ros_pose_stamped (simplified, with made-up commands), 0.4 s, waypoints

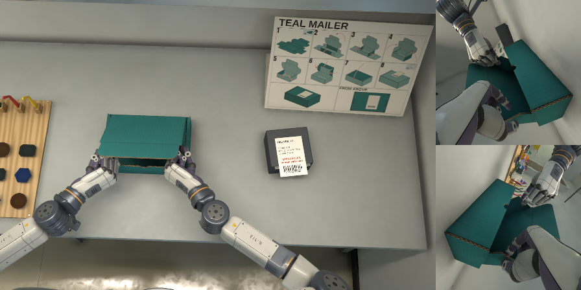R 548 -105 937, 97 -5 -22, 7 99 9, 0, tips 16 40 123, 18 52 124, 7 45 63, -10 42 56, -22 42 51. L 528 103 939, 97 4 -23, -6 99 -8, 12, tips 15 -28 125, 15 -65 126, 6 -45 71, -10 -40 63, -22 -40 57. Base. Camera 104 -216 2201, 34 1 -94, 4 -100 0
right_pose: {position: {x: 0.5476, y: -0.1046, z: 0.9372}, orientation: {x: 0.053, y: 0.780, z: 0.013, w: 0.623}}
right_gripper: {position: 0.0000}
right_thumb: {thumb_x: 0.0156, thumb_y: 0.0397, thumb_z: 0.1226}
right_index: {index_x: 0.0177, index_y: 0.0523, index_z: 0.1239}
right_middle: {middle_x: 0.0065, middle_y: 0.0449, middle_z: 0.0630}
right_ring: {ring_x: -0.0104, ring_y: 0.0420, ring_z: 0.0560}
right_little: {little_x: -0.0219, little_y: 0.0418, little_z: 0.0510}
left_pose: {position: {x: 0.5280, y: 0.1030, z: 0.9388}, orientation: {x: -0.051, y: 0.783, z: -0.012, w: 0.620}}
left_gripper: {position: 0.0119}
left_thumb: {thumb_x: 0.0154, thumb_y: -0.0280, thumb_z: 0.1246}
left_index: {index_x: 0.0153, index_y: -0.0651, index_z: 0.1255}
left_middle: {middle_x: 0.0065, middle_y: -0.0447, middle_z: 0.0711}
left_ring: {ring_x: -0.0099, ring_y: -0.0398, ring_z: 0.0633}
left_little: {little_x: -0.0215, little_y: -0.0399, little_z: 0.0574}
base: {forward: 0.0000, left: 0.0000, turn_left: 0.000}

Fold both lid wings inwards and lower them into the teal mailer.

right_pose: {position: {x: 0.5489, y: -0.1050, z: 0.9362}, orientation: {x: 0.054, y: 0.781, z: 0.012, w: 0.622}}
right_thumb: {thumb_x: 0.0180, thumb_y: 0.0545, thumb_z: 0.1169}
right_index: {index_x: 0.0189, index_y: 0.0406, index_z: 0.1191}
right_middle: {middle_x: 0.0065, middle_y: 0.0449, middle_z: 0.0629}
right_ring: {ring_x: -0.0106, ring_y: 0.0423, ring_z: 0.0558}
right_little: {little_x: -0.0214, little_y: 0.0413, little_z: 0.0514}
left_pose: {position: {x: 0.4970, y: 0.1319, z: 0.9488}, orientation: {x: -0.141, y: 0.850, z: 0.005, w: 0.508}}
left_gripper: {position: 0.0324}
left_thumb: {thumb_x: 0.0154, thumb_y: -0.0141, thumb_z: 0.1246}
left_index: {index_x: 0.0153, index_y: -0.0791, index_z: 0.1255}
left_middle: {middle_x: 0.0065, middle_y: -0.0442, middle_z: 0.0738}
left_ring: {ring_x: -0.0099, ring_y: -0.0398, ring_z: 0.0659}
left_little: {little_x: -0.0213, little_y: -0.0402, little_z: 0.0582}
base: {forward: 0.0000, left: 0.0004, turn_left: 0.000}
